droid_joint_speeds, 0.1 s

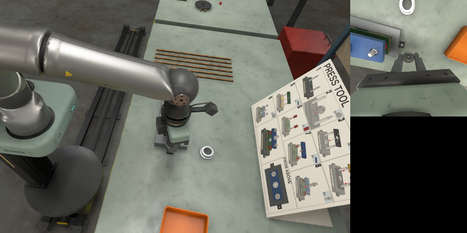R joints 48 34 53 86 -28 73 -12, 570 -121 104, 0 0 -100, 34 -94 0, 31. Torso joints 404. Base. Camera 558 -449 649, 2 61 -79, 99 9 9

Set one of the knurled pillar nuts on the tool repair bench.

[-0.24, -0.08, -0.59, 0.11, 0.27, -0.29, 1.78, 1.00, 0.000, 0.000, 0.000, 0.00]
